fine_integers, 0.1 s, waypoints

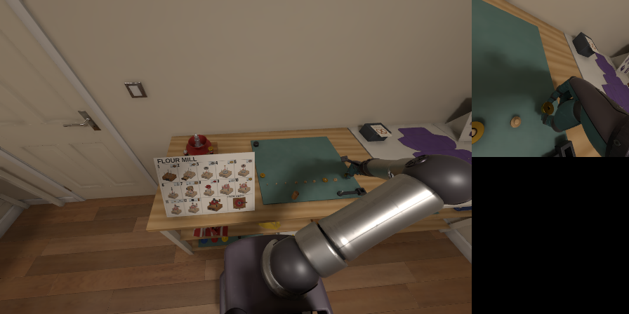R 453 -500 42, 0 0 -100, 80 -60 0, 11, tips 15 29 124, 15 65 125, 6 44 67, -10 40 60, -21 39 54. Base. Camera 19 145 759, 65 -5 -76, -8 -100 0
45295,-49965,4184,-28118,-14001,34,1102,1525,2868,12431,1523,6543,12527,633,4398,6695,-975,4042,5952,-2109,3936,5422,0,0,0

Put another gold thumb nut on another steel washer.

45294,-49982,4340,-28095,-14140,-88,0,1620,4049,12130,1721,5547,12289,633,4398,6395,-975,4142,5652,-2109,4036,5222,4,-5,-1
